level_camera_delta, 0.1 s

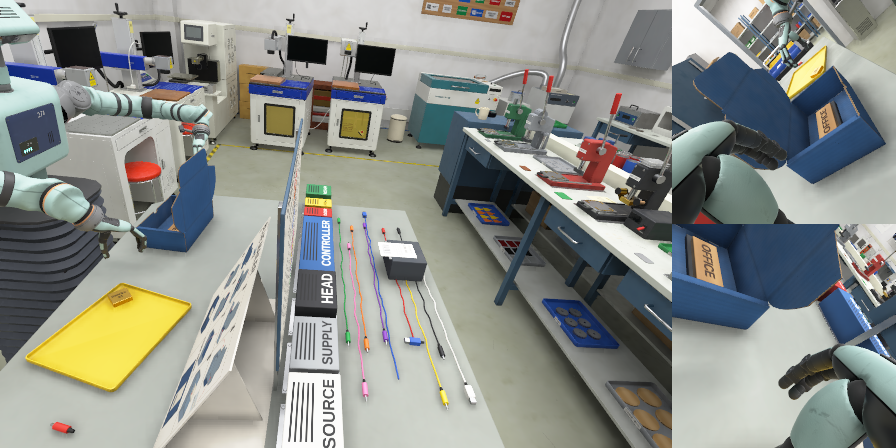R -492 576 742, -1 100 0, 81 1 59, 63, tips 12 2 104, 18 77 105, 3 77 105. L -473 538 1276, 7 97 -25, -27 25 93, 76, tips 13 5 104, 18 -83 105, 4 -84 106. Base. Camera 1538, 5 51 86, 99 -11 0

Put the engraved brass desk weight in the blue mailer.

R505514451499486499501t500500500i500499500m500499500 L500500500500500500501t500500500i500500500m500500500 B500500500
